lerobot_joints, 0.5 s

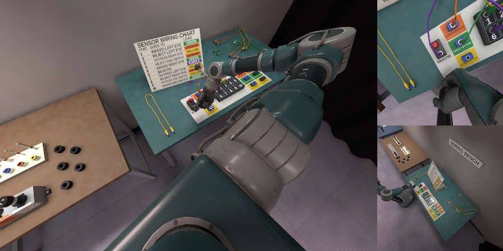R joints 10 90 -45 101 113 -55 74, 343 -343 139, -13 88 -47, 14 -45 -88, 12, tips 15 28 125, 15 66 126, 6 43 74, -10 40 66, -22 39 60. Torso joints 880. Base. Head -44 64. Camera 96 -50 720, 32 -30 -90, -70 -72 0
{"j1.pos": 10.0, "j2.pos": 89.5, "j3.pos": -45.1, "j4.pos": 100.6, "j5.pos": 112.8, "j6.pos": -54.6, "j7.pos": 74.3, "grip.pos": 12, "thumb_x.pos": 14.8, "thumb_y.pos": 27.9, "thumb_z.pos": 124.6, "index_x.pos": 15.2, "index_y.pos": 65.7, "index_z.pos": 125.7, "middle_x.pos": 6.1, "middle_y.pos": 43.2, "middle_z.pos": 74.2, "ring_x.pos": -10.1, "ring_y.pos": 40.4, "ring_z.pos": 65.8, "little_x.pos": -21.7, "little_y.pos": 39.1, "little_z.pos": 59.8, "t1.pos": 879.9, "forward.pos": 0.0, "left.pos": 0.0, "turn_left.pos": 0.0, "pan.pos": -44.1, "tilt.pos": 63.9}

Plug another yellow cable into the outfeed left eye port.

{"j1.pos": 25.3, "j2.pos": 71.8, "j3.pos": -42.9, "j4.pos": 96.1, "j5.pos": 90.8, "j6.pos": -87.9, "j7.pos": 87.9, "grip.pos": 12, "thumb_x.pos": 14.9, "thumb_y.pos": 28.0, "thumb_z.pos": 124.6, "index_x.pos": 14.8, "index_y.pos": 64.8, "index_z.pos": 125.6, "middle_x.pos": 5.7, "middle_y.pos": 43.5, "middle_z.pos": 74.0, "ring_x.pos": -10.2, "ring_y.pos": 39.8, "ring_z.pos": 65.0, "little_x.pos": -21.5, "little_y.pos": 39.1, "little_z.pos": 59.9, "t1.pos": 879.9, "forward.pos": 0.0, "left.pos": -0.2, "turn_left.pos": 0.0, "pan.pos": -44.0, "tilt.pos": 63.8}
